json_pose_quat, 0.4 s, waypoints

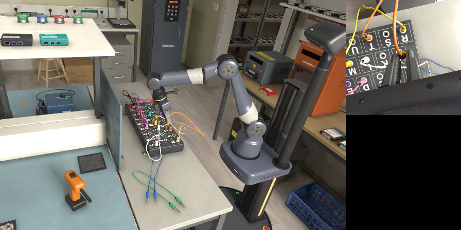R 470 -180 191, -35 13 -93, -4 99 15, 12. Base. Camera 997 852 924, -40 -75 -52, -91 41 12
{"arm": {"position": [0.470, -0.180, 0.191], "rotation": [0.178, 0.033, -0.981, -0.070], "gripper": 0.012}, "base": [0.000, 0.000, 0.000]}

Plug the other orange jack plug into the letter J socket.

{"arm": {"position": [0.474, -0.185, 0.137], "rotation": [0.278, -0.004, -0.961, 0.003], "gripper": 0.000}}
